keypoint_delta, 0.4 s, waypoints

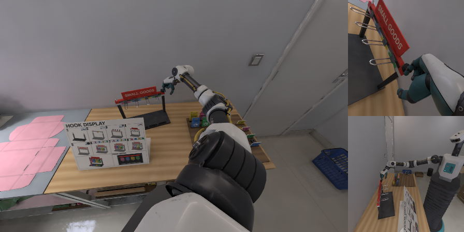R -48 494 723, -12 99 10, -85 -16 50, 23, tips 15 19 124, 16 71 125, 7 43 74, -10 40 66, -22 39 60. Base. Head -56 46. Camera 732, 0 72 69, 100 0 0

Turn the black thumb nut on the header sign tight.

R491500493503501497495500501t500499500i500507500m500500500r500500499l500500500 B500500500 E500500
